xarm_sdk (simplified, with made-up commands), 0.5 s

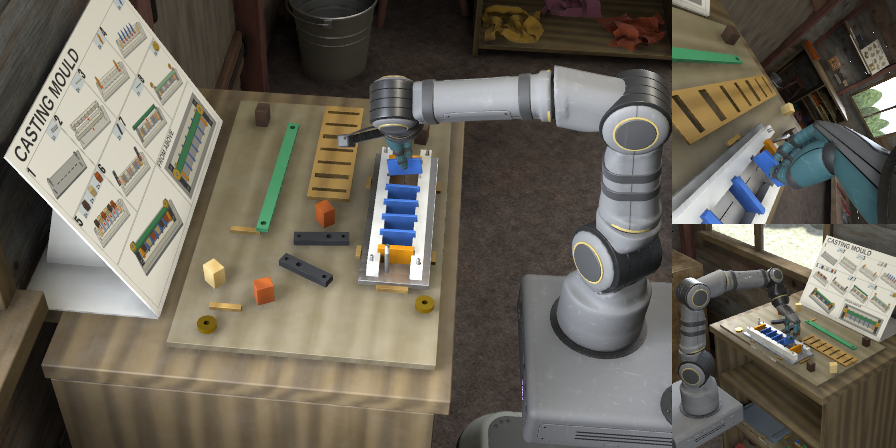R 378 -120 81, -16 -2 -99, 2 -100 1, 0, tips 13 33 104, 19 46 105, 5 46 105. Base. Camera 360 1114 1112, 7 -72 -69, -100 -9 -1
arm.set_servo_cartesian([378.4, -120.3, 81.3, 179.2, 9.1, 1.2])
arm.set_gripper_position(5)
arm.move_thumb(12.7, 33.1, 104.1)
arm.move_index(19.2, 46.5, 105.0)
arm.move_middle(4.9, 45.9, 105.2)
base.move(0.0, 0.0, 0.0)

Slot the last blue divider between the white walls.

arm.set_servo_cartesian([380.5, -120.5, 74.5, 179.4, 7.5, 1.2])
arm.set_gripper_position(3)
arm.move_thumb(13.3, 48.1, 98.1)
arm.move_index(18.0, 39.2, 102.1)
arm.move_middle(5.2, 38.1, 101.3)
base.move(0.0, -0.1, 0.0)
